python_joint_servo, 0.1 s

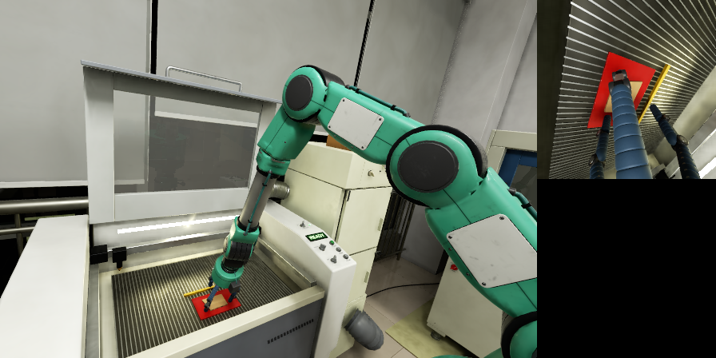R joints -11 47 13 102 30 -5 -174, 790 129 28, 37 3 -93, 40 89 19, 99. Torso joints 256. Camera 61 487 710, 79 -57 -23, -55 -82 13
arm.servo_j([-0.184, 0.821, 0.230, 1.783, 0.524, -0.085, -3.031])
arm.gripper.move(0.099)
torso.move(0.256)

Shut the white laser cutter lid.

arm.servo_j([-0.185, 0.834, 0.126, 1.862, 0.546, -0.080, -3.050])
